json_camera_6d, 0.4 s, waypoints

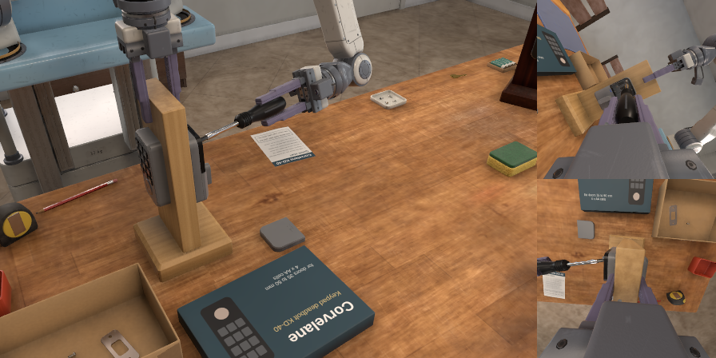R -163 -105 750, 1 81 59, -86 31 -41, 35. L -4 -121 871, -72 42 -56, -25 -90 -35, 29. Camera 649, -1 -80 -60
{"right": {"position": [-0.163, -0.105, 0.750], "rotation": [0.513, 0.505, -0.694, -0.858, 0.311, -0.409], "gripper": 0.035}, "left": {"position": [-0.004, -0.121, 0.871], "rotation": [0.652, 0.109, -0.750, -0.252, -0.902, -0.350], "gripper": 0.029}}

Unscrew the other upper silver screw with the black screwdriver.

{"right": {"position": [-0.163, -0.101, 0.757], "rotation": [0.518, 0.508, -0.688, -0.855, 0.313, -0.413], "gripper": 0.025}, "left": {"position": [-0.006, -0.125, 0.871], "rotation": [0.042, -0.783, -0.621, -0.687, -0.474, 0.551], "gripper": 0.019}}
